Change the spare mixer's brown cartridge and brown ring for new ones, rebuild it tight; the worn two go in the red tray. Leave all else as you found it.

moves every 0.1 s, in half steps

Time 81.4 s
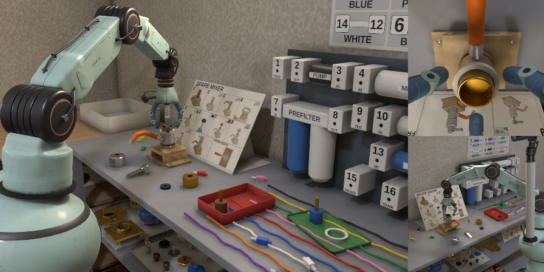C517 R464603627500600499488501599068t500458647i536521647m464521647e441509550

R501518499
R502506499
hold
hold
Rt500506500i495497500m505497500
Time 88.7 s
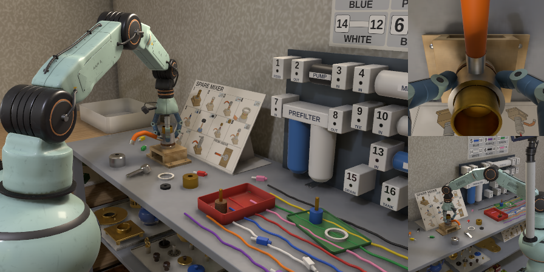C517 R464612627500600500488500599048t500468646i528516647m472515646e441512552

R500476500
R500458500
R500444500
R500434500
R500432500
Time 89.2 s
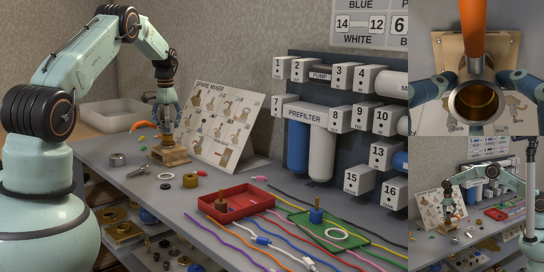C517 R464601627501600500488500599048t500469646i528516647m473516646e440506549

R497434500500502500500
R484446503499506498500
R464464510499512499500
R436488519497522497500
R411512526498532494500
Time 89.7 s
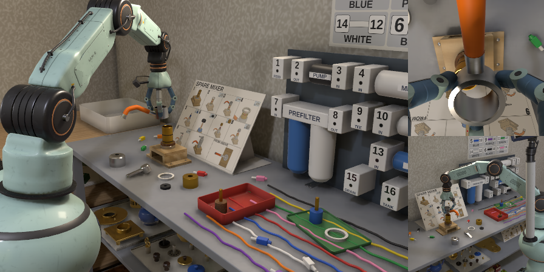C517 R457589629502600499498501600048t500469646i528516647m473516646e435502548

R396536528498540491500
R396552527496546490500
R401564526498548489500
R408576525501548489500
R424586519504544489500
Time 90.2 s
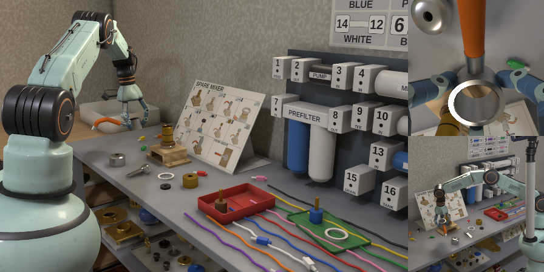C517 R430604636512599495540500592048t500469646i528516647m473516646e420513557

R441596515502540490500
R464588508502532493500
R489570502503520495500
R500542500
R501516499500502500500i470482483m526483486
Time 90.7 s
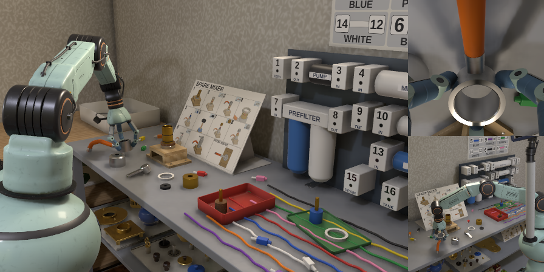C517 R421625638518598493561495579047t500469646i528516647m473516646e414528563

hold
hold
R500498500
R502504499503502503500
R503512497505506506500
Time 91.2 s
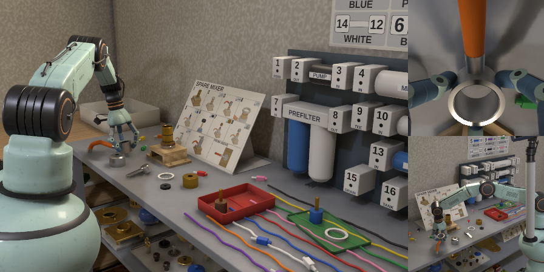C517 R422626638517598493562495579047t500468646i528516647m473516646e414528563

R505516496505506506500
R504514499
R503508500500502503500
R500502500
hold
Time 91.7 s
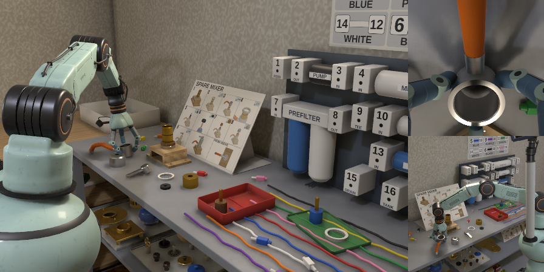C517 R422629638514599494564496576047t500468646i528516646m473516646e416529563

hold
hold
R500502500t500518493i477486489m520488491
Rt500506498i492495497m507496498
Rt500499500i501500500m499500500
Rt500497500i502501500m498501500
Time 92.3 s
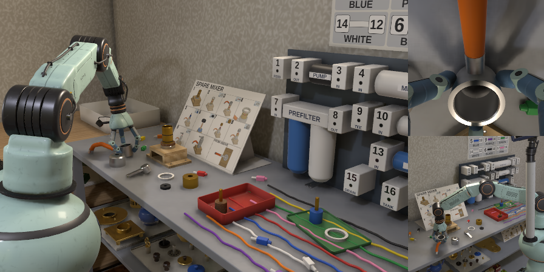C517 R422629638513599494564496576050t500467646i529516647m472516646e416529563

Rt500495500i504502500m496502500
Rt500491500i508505500m492505500
Rt500493500
Ri504502500m496503500
R500496500
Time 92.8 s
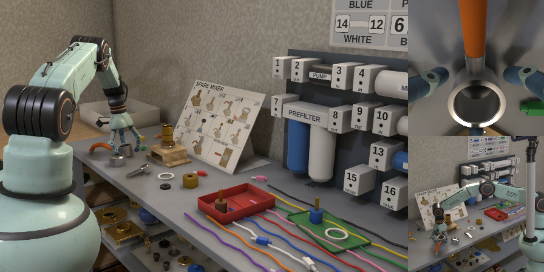C517 R422629638513599494564496576068t500458646i537521647m464521646e416529563

R497476500
R494456502500498500500i499500500
R494440502500494500500
R503432500499488501500
R529422493500476506500
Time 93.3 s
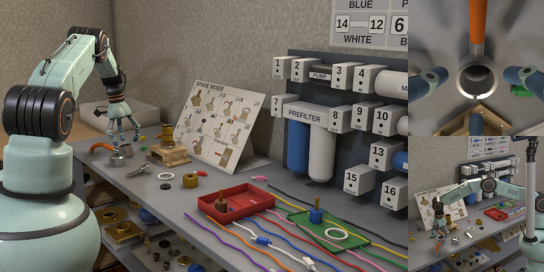C517 R421617638513599495560496580068t500458646i536521647m464521646e415521561

R559414485499462508500
R582420478498452510500
R597436473498448510500
R604450472498446510500
R608462471501446510500
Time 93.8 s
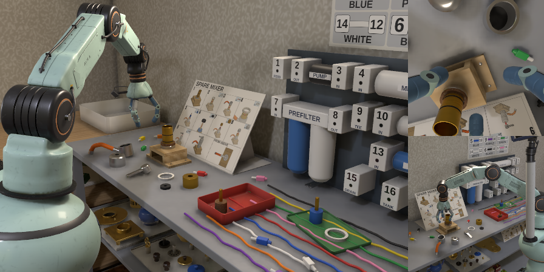C517 R441599633506600498525500597068t500458646i536521647m464521646e429506552

R605482471499452508500
R595502475500460506500
R563524484501474504500
R530542492501486502500
R510552496
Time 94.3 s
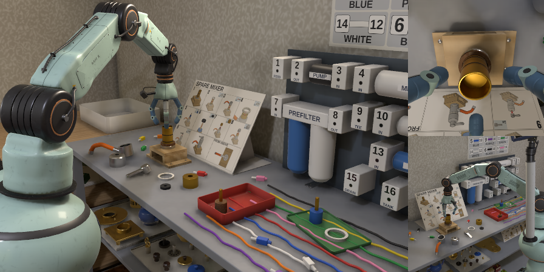C517 R464600627500600500489500599068t500458646i536521647m464521646e440506549

R502558499500498500500
R501558502
R500556500
R498546501
R499534501
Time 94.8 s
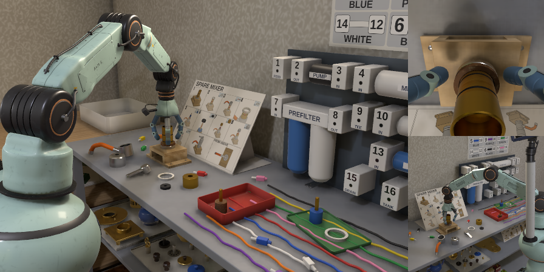C517 R464615627499600500488500599068t500458646i536521647m464521646e442513552

R500518500
hold
hold
hold
Rt500511500i490494500m510494500
Rt500503500i496497499m504498500
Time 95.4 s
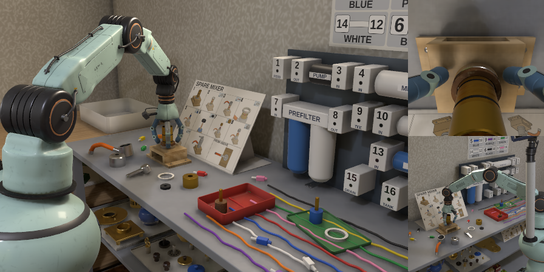C517 R464617627500600500488500599063t500460646i534520647m466520646e442514553

Rt500503500i497498500m502498500
Rt500505500i496498500m504498500
Rt500504500m504498500
Rt500501500m504498500
Rt500502499i496498499m503497499
Rt500507498i491495497m508495497
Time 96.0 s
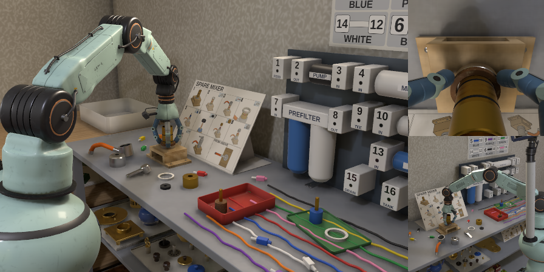C517 R464617627500600500488500599053t500465646i529517647m470517647e442514553

Rt500510497i488493495m512493496
hold
R500498500
R500492500
R500480500i489494497
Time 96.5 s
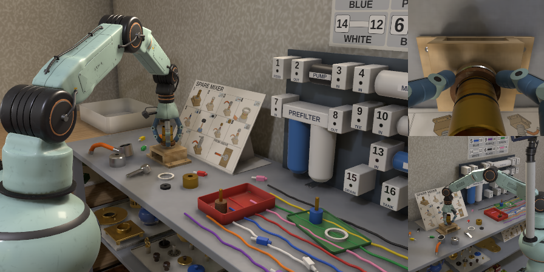C517 R464616627500600500488500599051t500466646i528516646m471517646e442514553

R500464500
R500452500
R500446500
R500446500
R500446500
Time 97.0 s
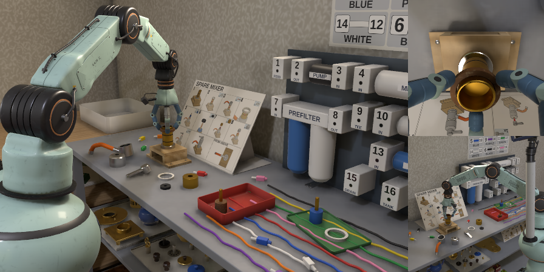C517 R464603627500600501488499599051t500466646i529516646m471517646e441508550

R503448492
R511450482
R525456456
R543466428
R553476408
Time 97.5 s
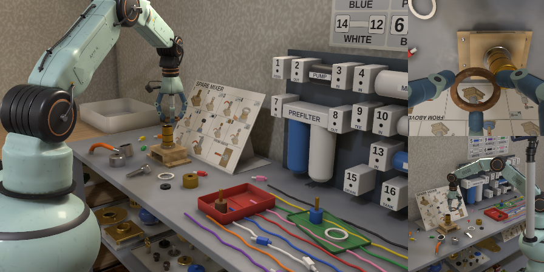C517 R472591615500600501488499599051t500466646i529516646m471517646e442496541

R557488399
R559496397499502499500
R559502397
R560508396
R560512396
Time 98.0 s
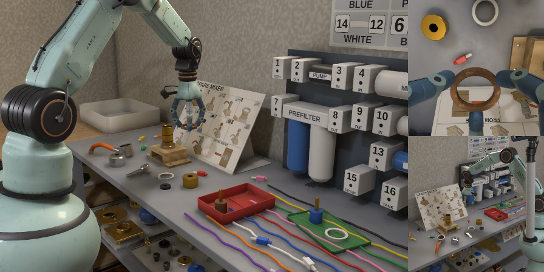C517 R487591589500600501489499599051t500466646i529516646m471517646e448483525

R560514399
R559516397497502500500
R560520396
R560524399
R559528400
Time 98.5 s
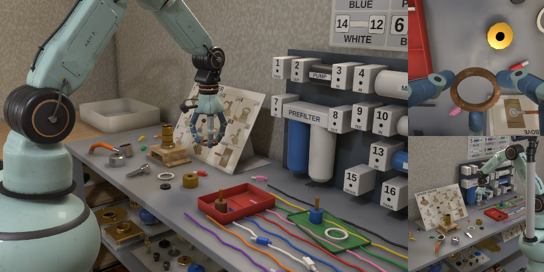C517 R503596561500600501489499599051t500466646i529516646m471517646e454479513

R557532402499502499500
R556538403
R556544406
R553552408
R549562417
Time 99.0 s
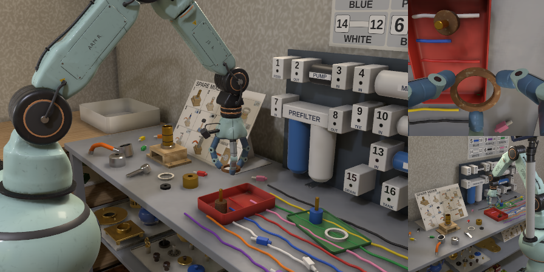C517 R520609532499600501490499600051t500466646i529516646m471517646e465482505

R537564436499502499500
R521558463
R508540485
hold
R500502500
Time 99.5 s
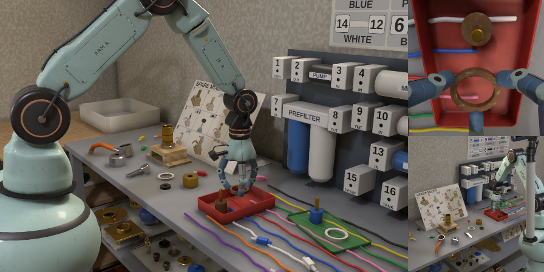C517 R524620525500600500491500600051t500466646i529516646m471517646e474489504

hold
hold
R500518503i489493496m511492496
R500534503503500500500
R501542501
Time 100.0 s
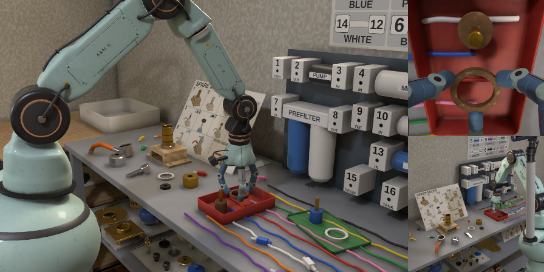C517 R524625525500600501491499600051t500466646i529516646m471517646e475491505

R500542500500500500500
R499534499
R500522500
R500510500
hold
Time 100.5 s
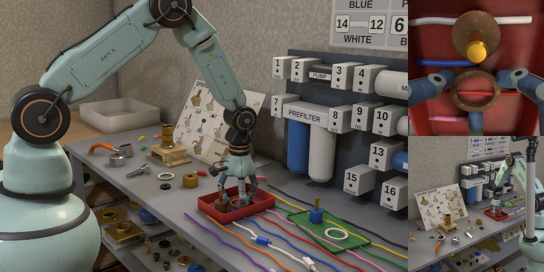C517 R524631525500600501491499600051t500466646i529516646m471516646e479496507

hold
Rt500504499i495497498m505496498
Rt500501500i499500500m501500500
Rt500498500i502501500m498501500
Rt500496500i503502500m497502500
Rt500493500i507504500m494503500
Rt500494500m495503500
hold
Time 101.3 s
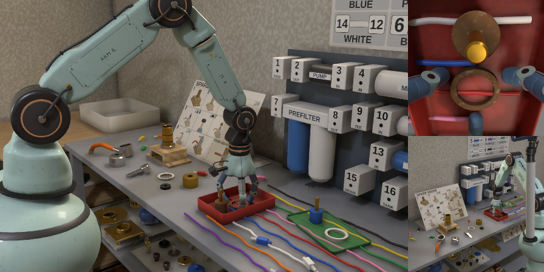C517 R524631525500600501491499600065t500459646i535520646m465520646e479496507

Rt500499500
R500488500
R500466500
R501448499
R500440497
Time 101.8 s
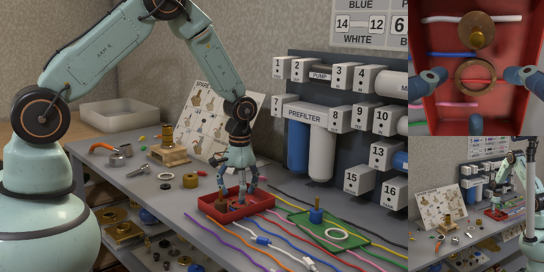C517 R525623525500600501491499600068t500458646i536521646m464521646e476492505

R510430491
R530422479
R553426461
R576442444
R592466432
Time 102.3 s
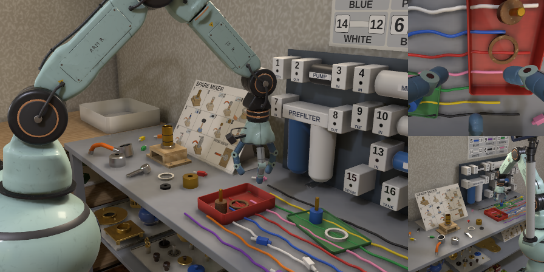C517 R535606517500600501491499600068t500458646i536521646m464521646e473485498

R599486428
R599502428499498499500
R599516428
R599528428
R595538429
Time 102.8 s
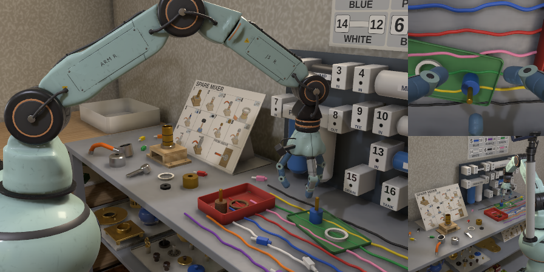C517 R566608495499600501490499599068t500458646i536521646m464521646e488501488

R589550435499500499500
R582564441499498498500
R564570454
R538564474
R518544490
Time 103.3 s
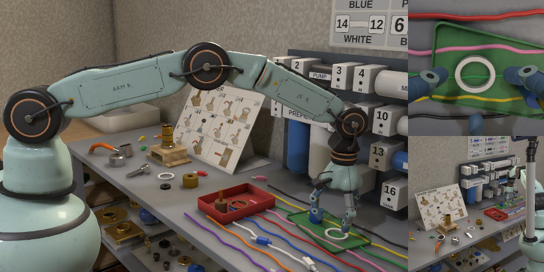C517 R582624483499600500489499599068t500458646i536521646m464521646e502528480

R506520498
hold
hold
hold
R496518501
